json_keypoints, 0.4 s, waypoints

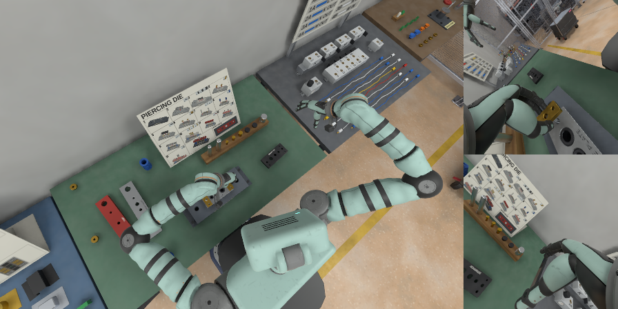R 376 -441 1123, 0 0 -100, 100 0 0, 81, tips 13 -10 103, 20 89 104, 5 90 105. L 378 -63 939, -1 1 -100, 1 100 1, 19, tips 13 -24 104, 20 -56 105, 5 -56 105. Base. Camera 241 112 1844, 24 -28 -93, -61 -79 8
{"right": {"points": [376.9, -440.8, 1242.7, 326.0, -440.7, 1123.0, 426.6, -440.7, 1122.5], "thumb": [12.6, -10.3, 103.3], "index": [19.9, 88.9, 104.3], "middle": [5.3, 89.6, 105.3]}, "left": {"points": [378.5, -63.6, 1058.9, 377.7, -43.2, 939.0, 377.4, -82.3, 938.8], "thumb": [13.0, -24.1, 104.0], "index": [19.9, -55.9, 104.8], "middle": [5.4, -55.9, 104.7]}, "base": [0.0, 0.0, 0.000]}

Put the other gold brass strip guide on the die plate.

{"right": {"points": [376.5, -440.7, 1242.8, 325.8, -440.6, 1122.9, 426.4, -440.6, 1122.6], "index": [20.0, 88.9, 104.3], "middle": [5.4, 89.6, 105.3]}, "left": {"points": [378.6, -63.8, 1036.2, 377.7, -50.7, 916.3, 377.5, -75.2, 916.1], "thumb": [14.0, -38.3, 99.8], "index": [19.1, -49.6, 103.4], "middle": [5.1, -48.5, 102.0]}, "base": [0.0, 0.1, 0.000]}
